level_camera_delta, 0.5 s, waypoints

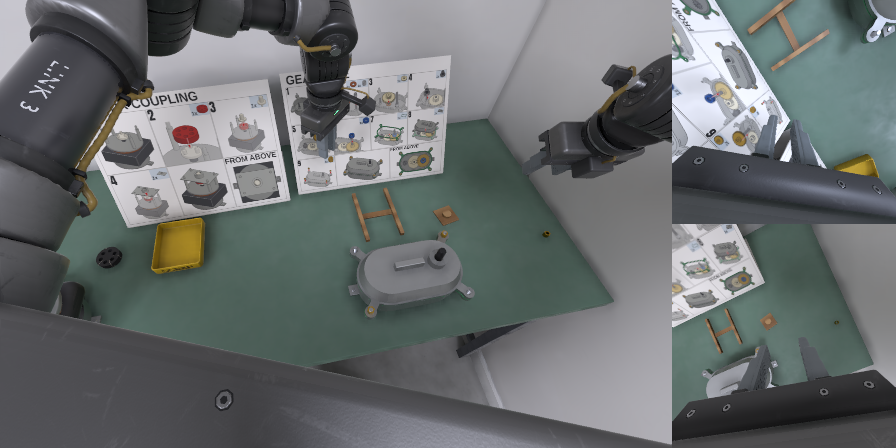R 358 395 371, 0 92 40, 100 1 -1, 41. L -20 495 521, 0 100 0, -54 0 -84, 20. Base. Head 11 57. Camera 677, 0 84 54, 100 0 0

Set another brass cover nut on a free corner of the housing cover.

R584594516479483498489 L499500500 B500500500
